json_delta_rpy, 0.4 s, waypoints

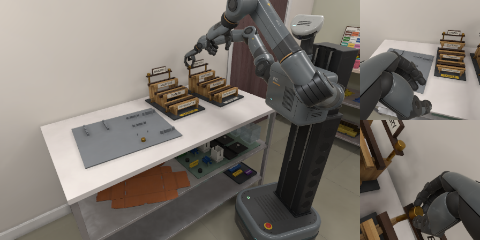R 340 -828 217, -7 -15 -99, 81 -59 3, 14, tips 13 34 123, 25 65 124, 6 63 125, -14 43 57. L 467 -4 522, -40 -34 -85, -76 64 10, 29, tips 17 -24 123, 26 -70 125, 6 -70 124, -15 -70 121. Base. Camera 885 899 728, -22 -85 -48, -96 27 -3

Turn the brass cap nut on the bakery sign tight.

{"right": {"position": {"x": -0.1, "y": 0.7, "z": 0.8}, "rotation": {"roll": 0.0, "pitch": -0.3, "yaw": 1.2}, "grip": 0.01, "thumb": {"thumb_x": 3.4, "thumb_y": 5.3, "thumb_z": -1.3}, "index": {"index_x": 0.0, "index_y": -1.7, "index_z": -0.4}, "middle": {"middle_x": 0.0, "middle_y": -3.0, "middle_z": -1.1}, "ring": {"ring_x": 0.1, "ring_y": -0.4, "ring_z": 0.0}}, "left": {"position": {"x": -0.2, "y": 0.8, "z": 0.1}, "grip": 0.30, "thumb": {"thumb_x": 0.0, "thumb_y": 0.2, "thumb_z": 0.0}, "index": {"index_x": -0.4, "index_y": 0.7, "index_z": 0.0}, "ring": {"ring_x": 0.4, "ring_y": -0.4, "ring_z": 0.0}}}
